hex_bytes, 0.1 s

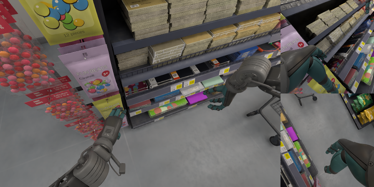R 314 521 294, -48 76 43, 57 65 -51, 50, tips 8 33 124, 23 92 128, 3 103 123, -12 97 122. L -86 556 167, 8 91 41, -19 42 -89, 96, tips 15 12 123, 21 -106 124, 4 -107 125, -12 -107 121. Base. Head -20 60. Camera 1354, 0 87 50, 100 0 0

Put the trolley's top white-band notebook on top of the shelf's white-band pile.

8008008008008008007AD8008008008008008008008008008008008008008008008008008000038008008008008008008008008008008008007FE7007DB800800
